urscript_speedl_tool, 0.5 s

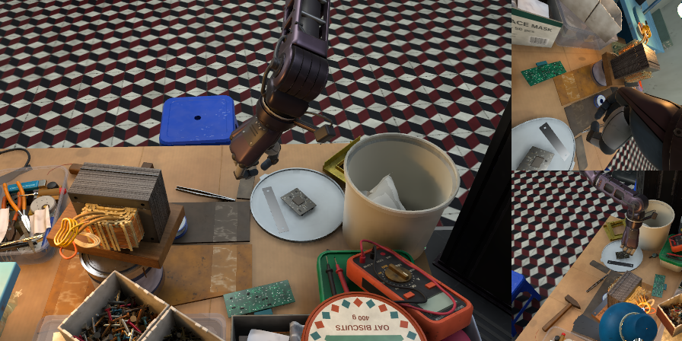R -5 575 567, 11 95 30, -88 24 -41, 0, tips 15 30 89, 15 48 90, 5 36 62, -8 34 55, -18 33 49. Camera 740, -1 71 70, 100 2 0

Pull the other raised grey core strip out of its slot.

speedl(in_tool([-0.044, 0.072, -0.138, -0.39, -0.31, -0.48]), a=5)
rq_move(241)
set_thumb([0.000, 0.000, 0.000])
set_index([0.000, 0.000, 0.000])
set_middle([0.000, 0.000, 0.000])
set_ring([0.000, 0.000, 0.000])
set_little([0.000, 0.000, 0.000])
